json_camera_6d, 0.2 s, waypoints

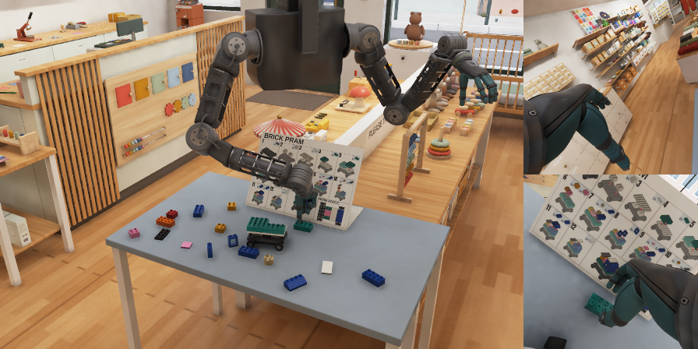R 147 142 1811, -2 90 44, 39 -40 83, 47, tips 15 15 124, 24 78 125, 6 78 126, -10 41 66. L 685 -236 1635, 12 99 10, -29 -6 95, 96, tips 15 12 123, 21 -106 124, 4 -106 125, -13 -107 122. Base. Camera 959, -2 -91 -42
{"right": {"position": [0.147, 0.142, 1.811], "rotation": [-0.919, -0.193, 0.344, 0.394, -0.398, 0.829], "gripper": 0.047, "thumb": [0.015, 0.015, 0.124], "index": [0.024, 0.078, 0.125], "middle": [0.006, 0.078, 0.126], "ring": [-0.010, 0.041, 0.066]}, "left": {"position": [0.685, -0.236, 1.635], "rotation": [-0.949, 0.144, -0.281, -0.292, -0.061, 0.954], "gripper": 0.096, "thumb": [0.015, 0.012, 0.123], "index": [0.021, -0.106, 0.124], "middle": [0.004, -0.106, 0.125], "ring": [-0.013, -0.107, 0.122]}, "base": [0.000, 0.000, 0.000]}

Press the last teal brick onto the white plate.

{"right": {"position": [0.149, 0.156, 1.819], "rotation": [-0.912, -0.194, 0.362, 0.410, -0.402, 0.819], "gripper": 0.047, "thumb": [0.015, 0.016, 0.124], "index": [0.024, 0.078, 0.125], "middle": [0.006, 0.078, 0.126], "ring": [-0.010, 0.040, 0.066]}, "left": {"position": [0.685, -0.236, 1.635], "rotation": [-0.949, 0.143, -0.281, -0.292, -0.061, 0.954], "gripper": 0.096, "thumb": [0.015, 0.012, 0.123], "index": [0.021, -0.106, 0.124], "middle": [0.004, -0.106, 0.125], "ring": [-0.013, -0.107, 0.122]}, "base": [0.000, 0.000, 0.000]}
